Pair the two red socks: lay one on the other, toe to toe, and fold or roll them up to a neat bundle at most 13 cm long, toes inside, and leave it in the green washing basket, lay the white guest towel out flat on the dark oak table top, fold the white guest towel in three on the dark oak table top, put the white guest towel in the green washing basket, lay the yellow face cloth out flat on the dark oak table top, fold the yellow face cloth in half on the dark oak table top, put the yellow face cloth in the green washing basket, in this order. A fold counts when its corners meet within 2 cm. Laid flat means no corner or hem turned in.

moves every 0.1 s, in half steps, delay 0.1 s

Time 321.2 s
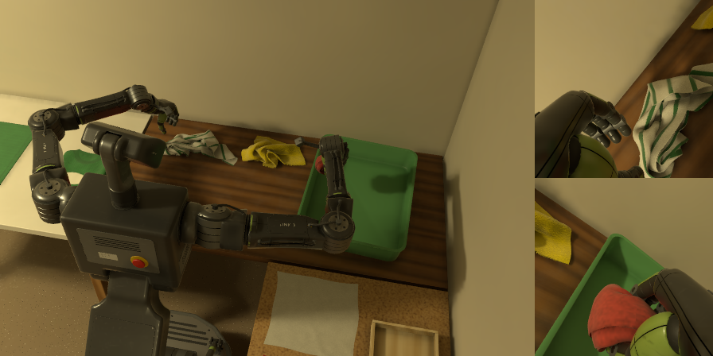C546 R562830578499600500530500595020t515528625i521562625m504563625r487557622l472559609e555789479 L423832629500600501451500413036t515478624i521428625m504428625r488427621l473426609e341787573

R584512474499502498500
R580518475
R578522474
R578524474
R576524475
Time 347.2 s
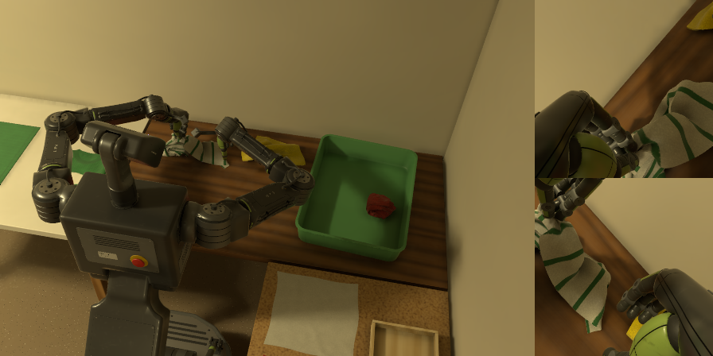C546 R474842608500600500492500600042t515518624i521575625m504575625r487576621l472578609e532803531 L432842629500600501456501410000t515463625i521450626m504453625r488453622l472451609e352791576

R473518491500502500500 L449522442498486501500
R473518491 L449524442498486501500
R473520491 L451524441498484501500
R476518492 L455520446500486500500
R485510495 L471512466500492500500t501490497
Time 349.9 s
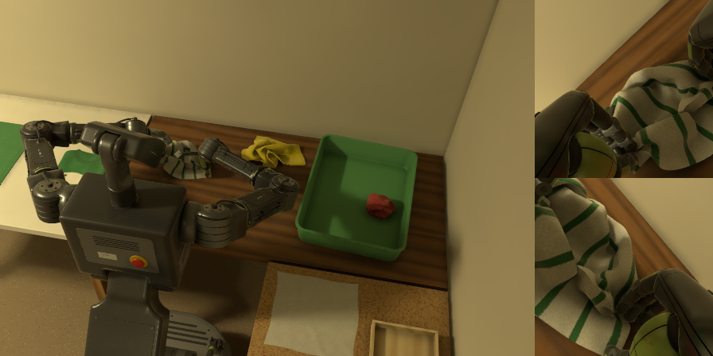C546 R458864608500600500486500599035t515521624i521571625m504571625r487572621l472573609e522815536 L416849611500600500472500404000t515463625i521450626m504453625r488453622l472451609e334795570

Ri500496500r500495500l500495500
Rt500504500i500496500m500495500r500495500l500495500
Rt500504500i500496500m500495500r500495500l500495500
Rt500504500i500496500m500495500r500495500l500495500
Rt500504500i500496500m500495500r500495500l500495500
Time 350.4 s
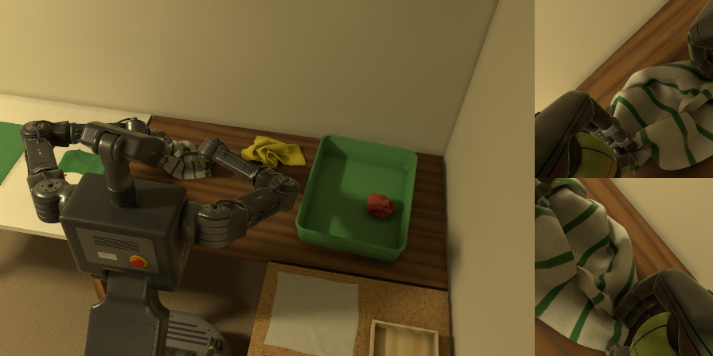C546 R458864608500600500486499599025t515525624i521566625m504565625r487564621l472566609e522815536 L416849611500600500472500404000t515463625i521450626m504453625r488453622l472451609e334795570

Rt500504500i500496500m500495500r500495500l500495500
Rt500504500i500496500m500495500r500495500l500495500
Rt500505500i500496500m500495500r500495500l501495500
Rt500505500i500496500m500495500r500495500l501495500
Rt500505500i500496500m500495500r500495500l500495500
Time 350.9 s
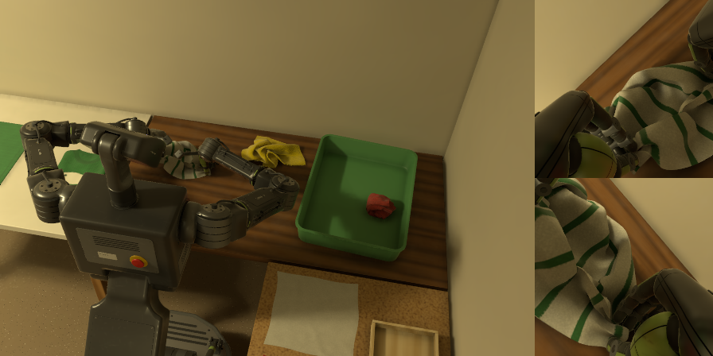C546 R458864608500600500486499599014t515530624i521560625m504558625r487556622l472558609e522815536 L416849611500600500472500404000t515463625i521450626m504453625r488453622l472451609e334795570

Rt500505500i500496500m500494500r500495500l500495500
Rt500506500i500495500m500494500r500495500l500495500
Rt501507500i500495500m500494499r500495500l500495500
Rt501507500i500495500m500494499l500497500
Rt501508499i500494499
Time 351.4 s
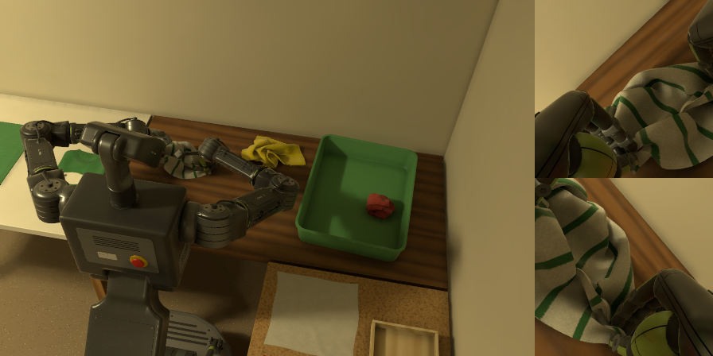C546 R458864608500600501486499599003t514535625i521554626m504551626r487549622l472550609e522815536 L416849611500600500472500404000t515463625i521450626m504453625r488453622l472451609e334795570

Rt501504499i500494499
Rt501509498i500496499
Rt502513496i499494498m501495497
Rt502514496
Rt502514496
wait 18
R504476494499502498500
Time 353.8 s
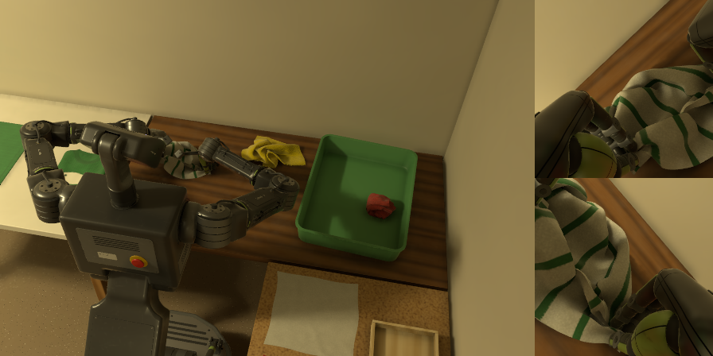C546 R458864608499600501486499599001t514536626i521552626m504550626r487547622l472549609e522815536 L416849611500600500472500404000t515463625i521450626m504453625r488453622l472451609e334795570

R508446493499504498500 L499496498
R508426493500506500500 L499490496
R507422489500506500500 L497482492
R504416482500506500500e508460510 L496468489e494480500
R502410476500508500500e508454510 L494450483e492470501
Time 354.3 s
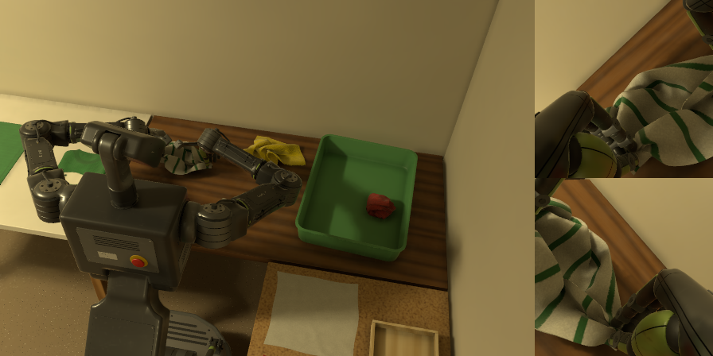C546 R459851606500600500489500599000t514536626i521552626m504550626r487547622l472549609e524810537 L416848610500600500472500404000t515463625i521450626m504453625r488453622l472451609e333794569

R500406470500508500500 L492432477500502500500
R498402465500508500500 L491418474
R499400462499508498500 L489412470500502500500
R497400461499508498500 L489410470
R497402461498508501500 L489410470501502502500e491454493
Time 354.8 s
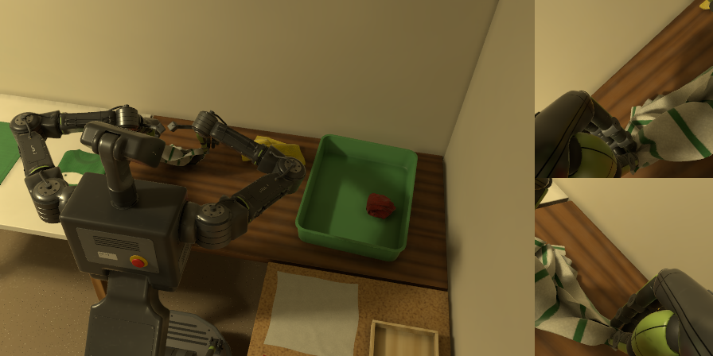C546 R459825598500600501497499600000t514536626i521552626m504550626r487547622l472549609e526798539 L413830604501600500471500404000t515463625i521450626m504453625r488453622l472451609e330785568

R496402459498508501500e493442511 L488412468e490452491
R495408457500506500500e493436509 L489416464498502501500e492456490
R494412455499504498500e497420499 L490418459e492460490
R495418451e506402487 L488424455500502500500e493464488
R494422447500502500500e508396474 L489428451e496464489
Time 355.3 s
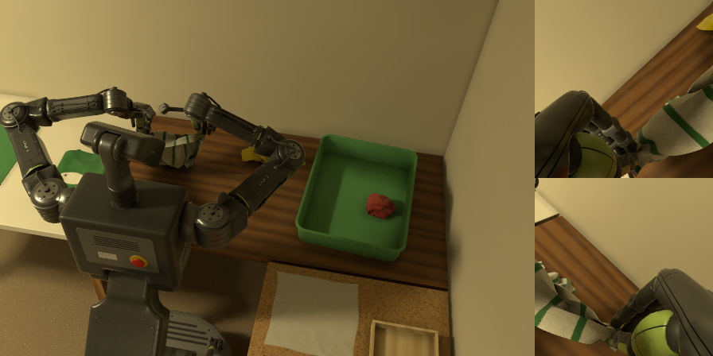C546 R457802589500600501502499600000t514536626i521552626m504550626r487547622l472549609e524781541 L410809597500600500469500405000t515463625i521450626m504453625r488453622l472451609e327773565

R493424445500502500500e506400468 L490430448e498462488
R493428445e502410465 L491434446e500462487
R493430445e499424467 L490436444
R493434445e496432465 L490436444
R493440445e495438463 L491444446
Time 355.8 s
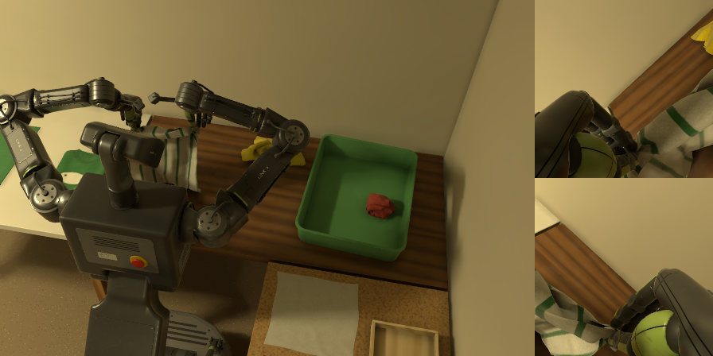C546 R455780573500600501504499600000t514536626i521553626m504550626r487547622l472549609e525756533 L407789582501600501469501405000t515463625i521450626m504453625r488453622l472451609e325763562

R493450445e497444461 L491454446
R493464445e497452463 L491466446
R493478445e498466471 L491476446e495470481
R491486446 L491486446e488466472
R492492450 L491492450e489472474
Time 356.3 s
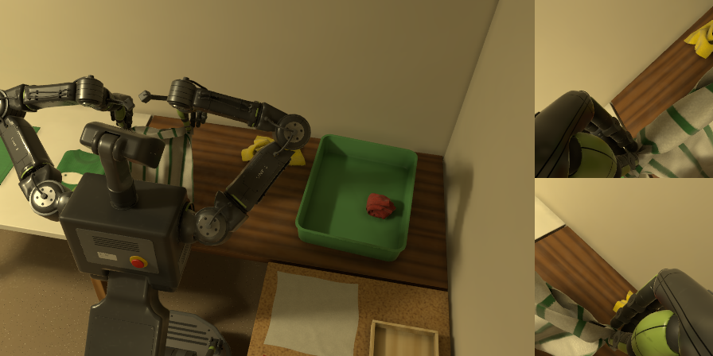C546 R453768559500600501504499600000t514536626i521553626m504550626r487547622l472549609e525742523 L404778567500600501468501405000t515463625i521450626m504453625r488453622l472451609e325754558

R495496468 L495496468
hold
L500498500
hold
hold
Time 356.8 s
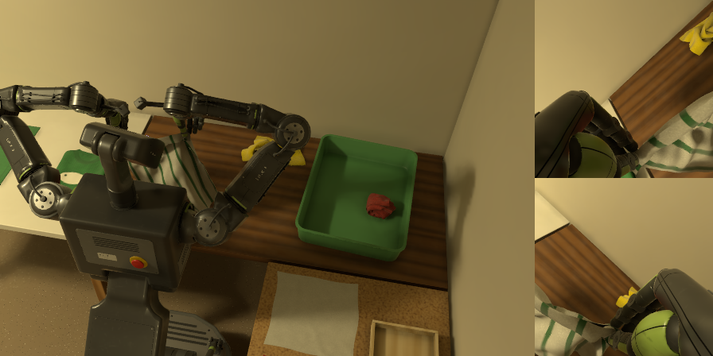C546 R451767552500600501504499600000t514536626i521553626m504550626r487547622l472549609e524740521 L403777560500600500468501405000t515463625i521450626m504453625r488453622l472451609e323750554

hold
L503498497
R501498497
hold
R501498497
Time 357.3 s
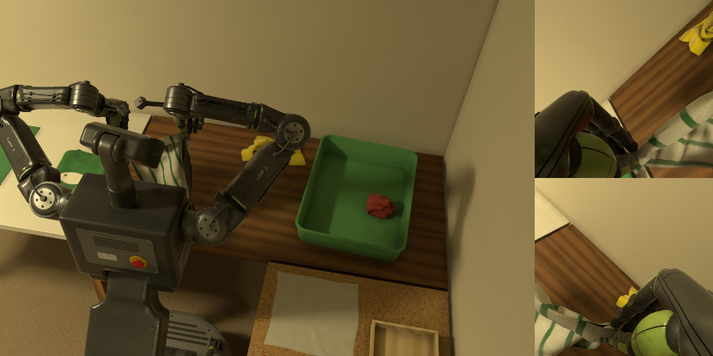C546 R451767552500600500504500600000t514536626i521553626m504550626r487547622l472549609e524740521 L403777560500600500468500405000t515463625i521450626m504453625r488453622l472451609e324750554

hold
hold
hold
hold
hold
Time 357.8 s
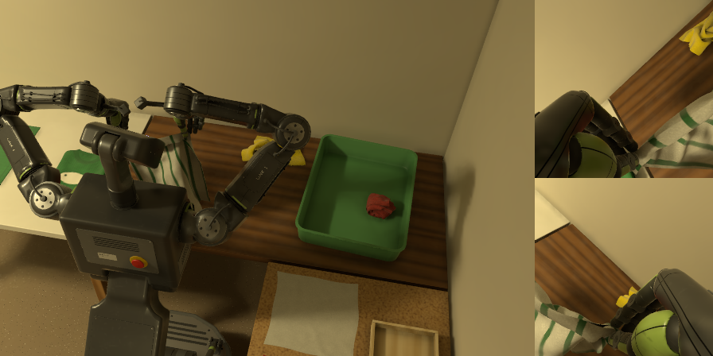C546 R452767552500600500504500600000t514536626i521553626m504550626r487547622l472549609e524740521 L403777560500600500468500405000t515463625i521450626m504453625r488453622l472451609e324750554

R503510497 L499488498
R505524496 L497476499
R506530498 L497470499
R506530498 L496470499
R505528496 L496472499
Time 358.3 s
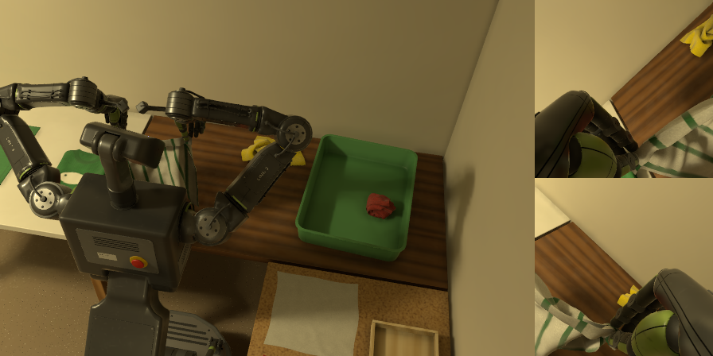C546 R452772552500600501504499600000t514536626i521553626m504550626r487547622l472549609e526742522 L403773561500600500468500405000t515463625i521450626m504453625r488453622l472451609e324749554

R505526496 L495474498e497484486
R503516497 L497482497
hold
hold
hold
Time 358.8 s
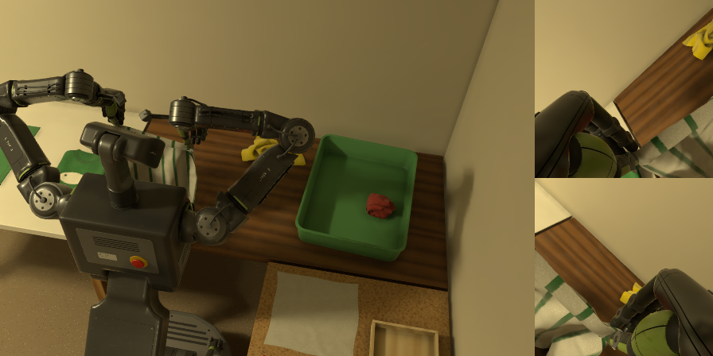C546 R453777551500600501504499600000t514536626i521553626m504550626r487547622l472549609e528744522 L402768561500600500468500405000t515463625i521450626m504453625r488453622l472451609e323747552

hold
hold
hold
hold
R505524530 L506524530
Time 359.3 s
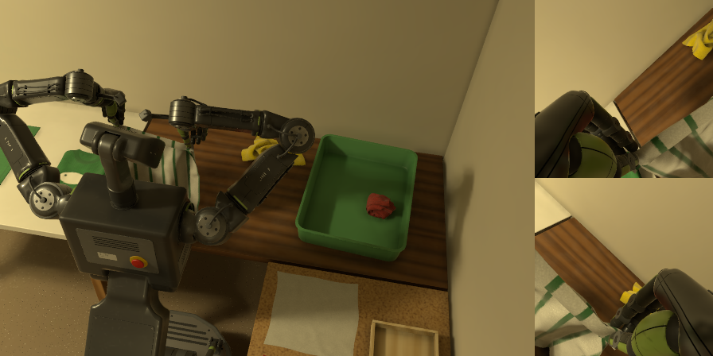C546 R453777551500600501504499600000t514536626i521553626m504550626r487547622l472549609e528744522 L402768561500600500468500405000t515463625i521450626m504453625r488453622l472451609e323747552

R510550562 L512552562
R513562576498500501500 L513564578
R514562576 L514564580
R513560572 L513564578
R512558570e504538518 L513564578e502538518
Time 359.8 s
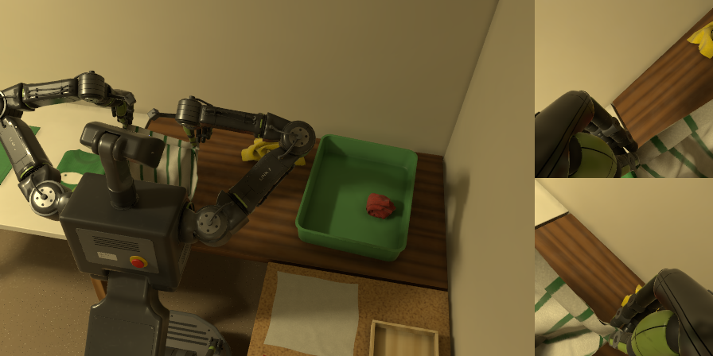C546 R456790566500600499504501600000t514536626i521553626m504550626r487547622l472549609e529754527 L405781576500600500468500405000t515463625i521450626m504453625r488453622l472451609e324755557

R511556571 L513564578
R511556572 L513564578
R511560572 L515566582
R511560572 L517566581
R513558572 L516564579
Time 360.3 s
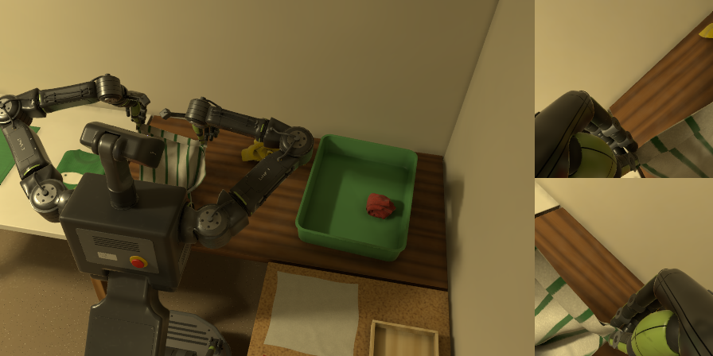C546 R460806586501600499504501600000t514536626i521553626m504550626r487547622l472549609e530765533 L409799598500600500468500405000t515463625i521450626m504453625r488453622l472451609e326766563

R513556572e492532518 L514564580
R511556571 L513562578
R510556569 L514562576e531530521
R510554564 L514562574e533528520
R510552562 L513560572e535532519
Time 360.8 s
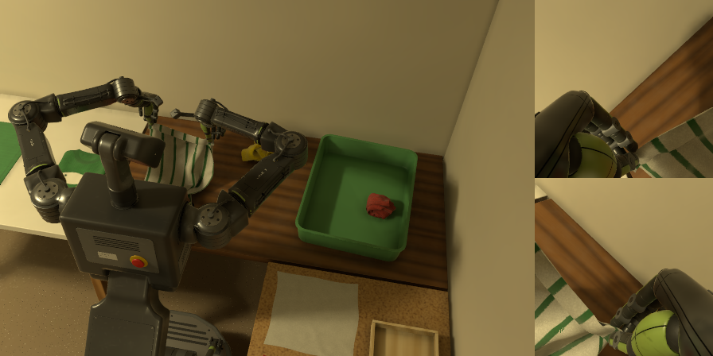C546 R463821604501600499504501600000t514536626i521553626m504550626r487547622l472549609e526774539 L412815618500600499468499405000t515463625i521450626m504453625r488453622l472451609e333776569

R509552561 L512558568e539532520
R508552559 L512558564e538532516
R508548557 L512556564e545530518
R509552554 L512560562
R507546555 L512554562
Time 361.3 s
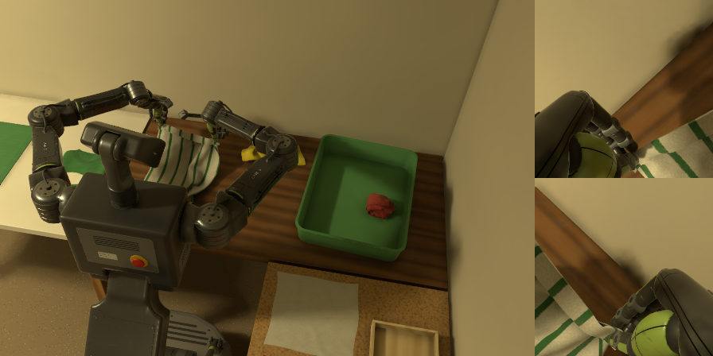C546 R466838623501600499504501600000t514536626i521553626m504550626r487547622l472549609e520782544 L416834639500600499468499405000t515463625i521450626m504453625r488453622l472451609e344784574

R508552552 L511558560
R508548546 L510554552
R506544534 L510550539
R501540521 L506544523
R499538509 L504542511
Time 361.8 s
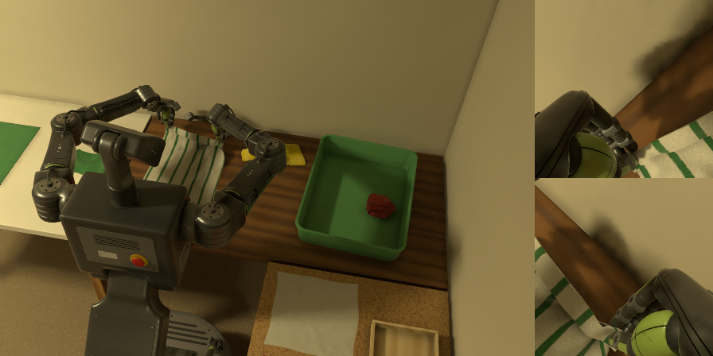C546 R469850635500600499504501600000t514536626i521553626m504550626r487547622l472549609e512791549 L419848652500600499468499405000t515463625i521450626m504453625r488453622l472451609e357793577

R501536502 L499542504
R499536498 L499538498
R499520496 L501522496
hold
L499498498
